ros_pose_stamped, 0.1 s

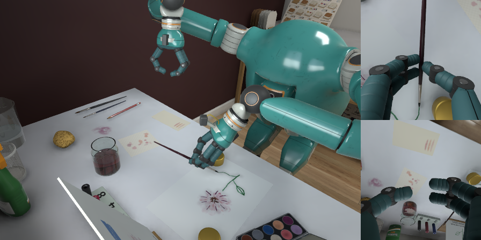R 464 -223 211, 12 5 -99, -42 91 0, 22, tips 0 -20 130, 12 19 130, -12 19 131. L 570 20 60, 47 -36 -80, -60 -80 1, 1, tips 0 10 145, 12 -9 147, -12 -9 146. Base. Camera 966 380 536, -57 -62 -54, -74 67 1
right_pose: {position: {x: 0.4640, y: -0.2227, z: 0.2106}, orientation: {x: -0.212, y: 0.975, z: 0.012, w: 0.065}}
right_gripper: {position: 0.0221}
right_thumb: {thumb_x: 0.0000, thumb_y: -0.0203, thumb_z: 0.1296}
right_index: {index_x: 0.0115, index_y: 0.0190, index_z: 0.1303}
right_middle: {middle_x: -0.0115, middle_y: 0.0189, middle_z: 0.1308}
left_pose: {position: {x: 0.5698, y: 0.0199, z: 0.0597}, orientation: {x: 0.901, y: -0.302, z: 0.296, w: 0.102}}
left_gripper: {position: 0.0014}
left_thumb: {thumb_x: 0.0000, thumb_y: 0.0098, thumb_z: 0.1449}
left_index: {index_x: 0.0115, index_y: -0.0088, index_z: 0.1465}
left_middle: {middle_x: -0.0115, middle_y: -0.0085, middle_z: 0.1461}
base: {forward: 0.0000, left: 0.0000, turn_left: 0.000}

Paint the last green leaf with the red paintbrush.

right_pose: {position: {x: 0.4641, y: -0.2228, z: 0.2106}, orientation: {x: -0.212, y: 0.975, z: 0.012, w: 0.065}}
right_gripper: {position: 0.0224}
right_thumb: {thumb_x: 0.0000, thumb_y: -0.0202, thumb_z: 0.1296}
right_index: {index_x: 0.0115, index_y: 0.0191, index_z: 0.1302}
right_middle: {middle_x: -0.0115, middle_y: 0.0191, middle_z: 0.1307}
left_pose: {position: {x: 0.5720, y: 0.0192, z: 0.0647}, orientation: {x: 0.900, y: -0.302, z: 0.297, w: 0.102}}
left_gripper: {position: 0.0000}
left_thumb: {thumb_x: 0.0000, thumb_y: -0.0039, thumb_z: 0.1387}
left_index: {index_x: 0.0115, index_y: 0.0028, index_z: 0.1414}
left_middle: {middle_x: -0.0115, middle_y: 0.0031, middle_z: 0.1407}
base: {forward: 0.0000, left: -0.0001, turn_left: 0.000}
